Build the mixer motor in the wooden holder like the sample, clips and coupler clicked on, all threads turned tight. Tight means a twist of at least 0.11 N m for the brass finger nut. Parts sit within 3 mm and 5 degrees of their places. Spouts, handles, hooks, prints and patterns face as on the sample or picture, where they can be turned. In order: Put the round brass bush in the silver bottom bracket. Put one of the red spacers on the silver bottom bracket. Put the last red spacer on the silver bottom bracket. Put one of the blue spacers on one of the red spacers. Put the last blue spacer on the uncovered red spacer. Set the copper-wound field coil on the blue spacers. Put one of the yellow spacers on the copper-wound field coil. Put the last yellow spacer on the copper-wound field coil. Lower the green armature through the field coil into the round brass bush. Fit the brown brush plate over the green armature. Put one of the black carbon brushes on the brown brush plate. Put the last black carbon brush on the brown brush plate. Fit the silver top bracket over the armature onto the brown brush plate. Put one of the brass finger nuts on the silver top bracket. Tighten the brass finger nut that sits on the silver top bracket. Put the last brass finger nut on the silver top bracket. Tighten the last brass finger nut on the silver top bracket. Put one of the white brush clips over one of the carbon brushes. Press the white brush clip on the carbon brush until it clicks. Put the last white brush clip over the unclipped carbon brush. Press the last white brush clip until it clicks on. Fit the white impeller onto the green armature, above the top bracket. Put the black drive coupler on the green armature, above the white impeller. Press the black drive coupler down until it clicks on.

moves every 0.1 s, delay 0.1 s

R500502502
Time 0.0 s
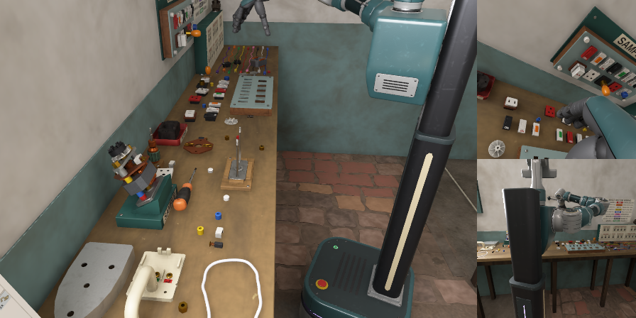C531 R508563561499600500411499545096t515488623i521606624m504606625r487607622l472604602e580538614

B500502502
B499509505
R498501501 B498519510
B497530515
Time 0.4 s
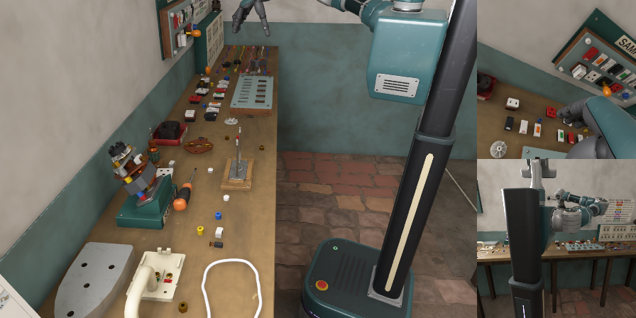C531 R507563558499600500410499545096t515488623i521606624m504606625r487607622l472604602e579538613

B496539520
B495547523
B494553526
B493558529
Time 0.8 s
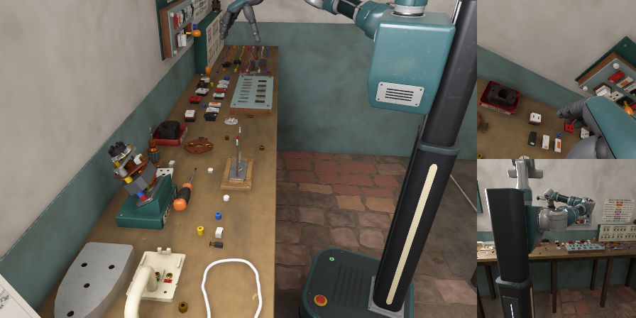C531 R497563534499600500408499539096t515488623i521606624m504606625r487607622l472604602e567538595

B493561532
B492565534
B491568535
B491569535
